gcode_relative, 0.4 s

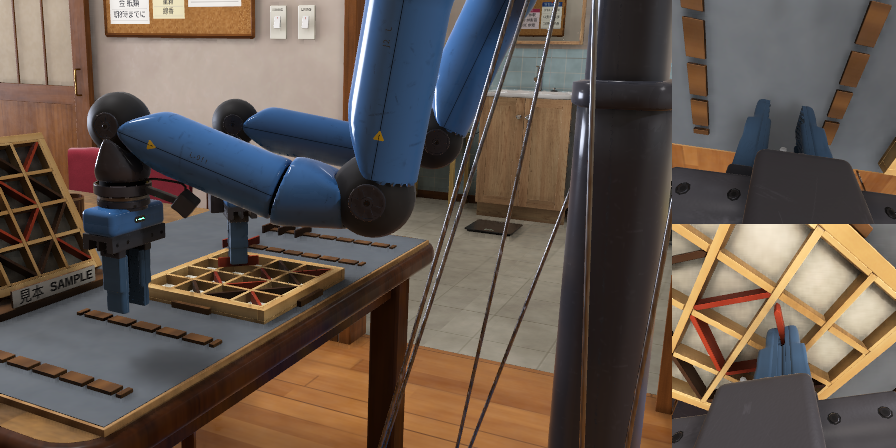R 474 0 774, 0 0 -100, 71 -70 0, 4. L 417 318 802, 0 0 -100, 1 -100 0, 26. Base. Camera -249 1004 1120, 46 -86 -23, -88 -47 1

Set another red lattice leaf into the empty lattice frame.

T1 G91 G1 X-0.4 Y0.5 Z-2.1 A-0.1 B0.1 C-0.3 S0.0
